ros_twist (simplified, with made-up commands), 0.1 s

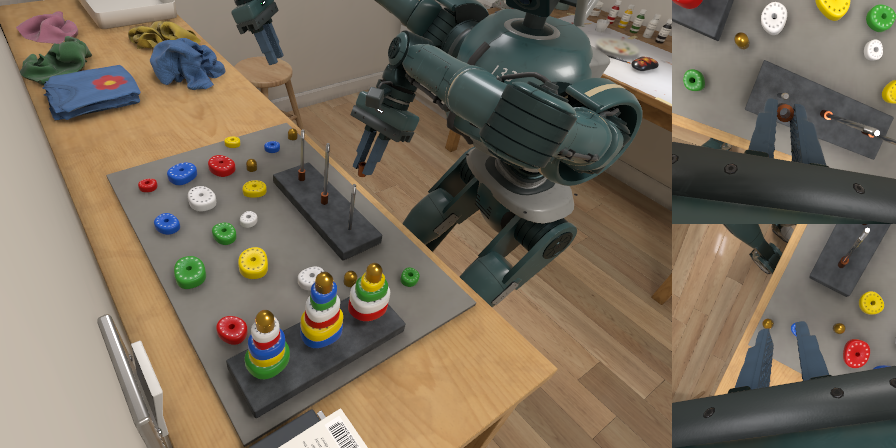R 445 -295 255, -32 25 -91, 62 79 -1, 24. L 378 56 189, 38 15 -92, 38 -92 1, 15. Base. Camera 717 672 700, -31 -65 -69, -93 37 6

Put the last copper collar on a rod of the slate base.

right_twist: {linear: {x: 0.000, y: 0.000, z: 0.000}, angular: {x: 0.00, y: 0.00, z: 0.00}}
right_gripper: {position: 0.024}
left_twist: {linear: {x: 0.025, y: 0.006, z: -0.009}, angular: {x: 0.00, y: 0.00, z: 0.00}}
left_gripper: {position: 0.000}
cmd_vel: {linear: {x: 0.000, y: 0.000}, angular: {z: 0.00}}
